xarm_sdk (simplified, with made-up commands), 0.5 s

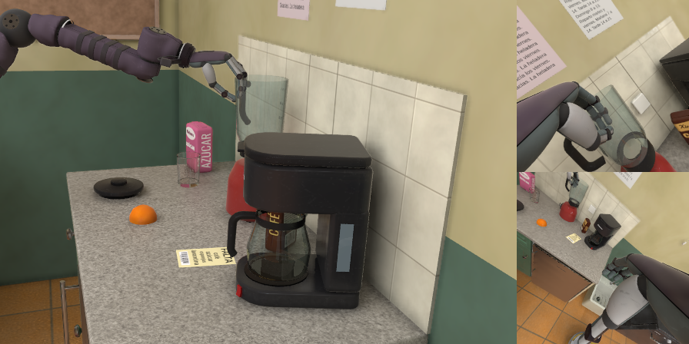R 514 -337 1343, 0 0 -100, 77 64 0, 114, tips 15 -24 137, 21 109 141, 4 109 141, -13 110 136, -28 111 118. L 766 510 1239, 55 16 -82, -79 -23 -57, 0, tips 16 -33 139, 21 -49 140, 4 -46 139, -12 -48 135, -28 -65 120. Camera 1288 -831 1496, -30 90 -31, 94 33 4
right.set_servo_cartesian([514.3, -336.7, 1343.0, 179.9, -0.1, 129.9])
right.set_gripper_position(850)
right.move_thumb(15.1, -24.4, 137.4)
right.move_index(21.0, 109.2, 140.6)
right.move_middle(4.0, 109.5, 140.5)
right.move_ring(-12.5, 110.0, 135.9)
right.move_little(-28.1, 111.1, 118.1)
left.set_servo_cartesian([766.0, 510.3, 1239.3, -145.2, 0.0, -74.0])
left.set_gripper_position(0)
left.move_thumb(15.8, -32.8, 138.8)
left.move_index(21.1, -48.8, 139.5)
left.move_middle(3.7, -46.0, 139.3)
left.move_ring(-12.3, -48.3, 135.4)
left.move_little(-27.6, -65.1, 120.2)

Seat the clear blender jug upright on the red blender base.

right.set_servo_cartesian([514.1, -337.1, 1343.0, 179.9, -0.2, 129.9])
left.set_servo_cartesian([767.7, 519.0, 1243.1, -144.4, 0.4, -73.9])
left.move_thumb(13.9, -58.9, 128.8)
left.move_index(19.4, -36.2, 133.2)
left.move_middle(4.3, -40.7, 136.1)
left.move_ring(-11.7, -44.3, 133.3)
left.move_little(-27.4, -64.6, 120.2)
